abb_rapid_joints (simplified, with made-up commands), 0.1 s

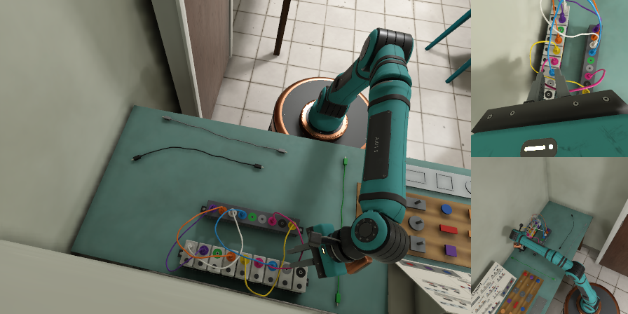R joints -20 18 72 -35 75 -110, 891 174 251, 43 -43 -80, -71 -71 0, 21. Camera 1043 87 1002, -35 -23 -91, -59 81 2
MoveAbsJ [-20.2,18.3,71.9,-34.7,74.7,-109.9], v10, fine, tool0;
g_MoveTo 20.7;

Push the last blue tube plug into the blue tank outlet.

MoveAbsJ [-17.9,19.3,67.2,-32.4,84.8,-104.1], v200, fine, tool0;
g_MoveTo 27.7;
